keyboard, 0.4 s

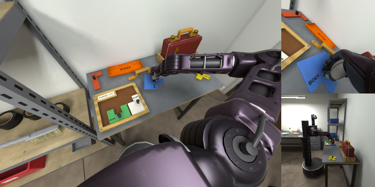R 77 425 382, 1 100 0, -39 1 92, 7, tips 12 29 104, 20 49 105, 4 49 104, -8 36 47, -18 35 43. Base. Head -27 56. Camera 514, 0 83 56, 100 0 0

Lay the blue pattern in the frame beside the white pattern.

> a56 f1 s19 e21 x7
